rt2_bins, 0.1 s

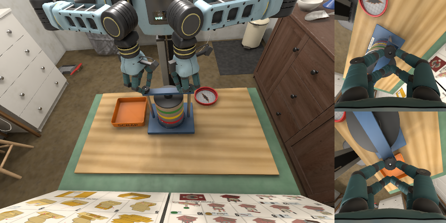R 460 -105 1022, 0 0 -100, 89 -46 0, 19, tips 18 -17 130, 19 18 130, -19 5 126, -19 -5 126. L 478 51 1021, 0 0 -100, 88 47 0, 19, tips 19 17 130, 19 -18 131, -19 -5 126, -19 5 126. Base. Camera 853 37 1404, -58 -9 -81, -3 100 -9

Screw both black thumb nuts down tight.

0 126 131 128 128 127 85 246 128 128 128 128 128 128 128 128 128 128 128 128 125 128 128 127 128 82 245 128 128 128 128 128 128 128 128 128 128 128 128 128 128 128
